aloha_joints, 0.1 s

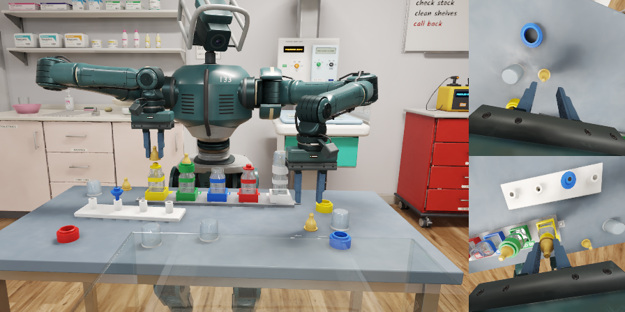R joints 105 43 -95 129 -79 87 -94, 326 -127 143, 0 0 -100, -1 -100 0, 25. L joints 98 53 -104 94 -85 83 -136, 490 288 79, -1 0 -100, 7 -100 0, 39. Torso joints 349. Base. Camera 1267 150 354, -97 -5 -22, -5 100 1
[1.704, 0.919, -1.807, 1.633, -1.489, 1.448, -2.371, 0.36, 1.831, 0.749, -1.664, 2.260, -1.374, 1.512, -1.637, 0.23, 0.349, 0.000, 0.000, 0.000]

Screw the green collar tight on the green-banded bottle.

[1.686, 0.927, -1.811, 1.611, -1.503, 1.427, -2.321, 0.36, 1.831, 0.748, -1.664, 2.259, -1.374, 1.512, -1.637, 0.18, 0.349, 0.000, 0.000, 0.000]
